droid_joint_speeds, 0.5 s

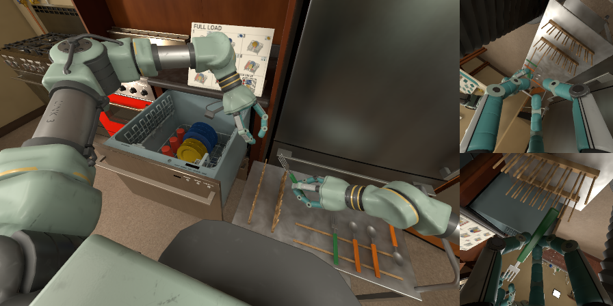R joints 65 55 -85 127 -131 42 84, 444 -77 431, 31 70 -64, -94 34 -8, 10, tips 0 -18 147, 7 6 145, -8 6 144. L joints 103 38 -101 92 155 -83 -50, 486 92 566, -21 -53 -82, 44 70 -56, 26, tips 0 21 146, 18 -11 146, -18 -10 146. Torso joints 362. Base. Head 20 48. Camera 100 27 920, 63 23 -74, 34 -94 0

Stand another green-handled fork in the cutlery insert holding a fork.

[0.00, 0.00, 0.00, 0.00, 0.00, 0.00, 0.00, 1.00, 0.000, 0.000, 0.000, 0.000, 0.000, 0.000, 0.000, 0.000, 0.000, -0.07, -0.13, -0.04, 0.14, -0.21, 0.49, 0.36, 0.82, 0.000, 0.000, 0.000, 0.000, 0.000, 0.000, 0.000, 0.000, 0.000, 0.000, 0.000, 0.000, 0.000, 0.00, 0.00]
